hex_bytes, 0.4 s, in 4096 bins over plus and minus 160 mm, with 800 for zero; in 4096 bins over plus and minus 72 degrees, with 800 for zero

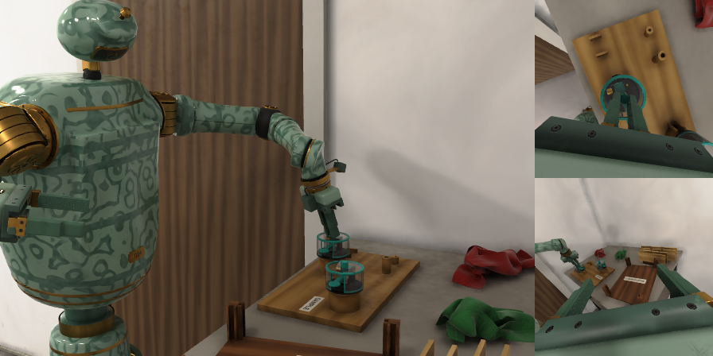R -280 225 830, 95 20 23, 23 4 -97, 110. L 148 423 1377, 28 95 15, 45 0 -89, 14. Base. Camera 544, 0 20 98, 100 2 0

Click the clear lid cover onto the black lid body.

8007FF7FC8008008000007DC7FB879800800800FF2800800800
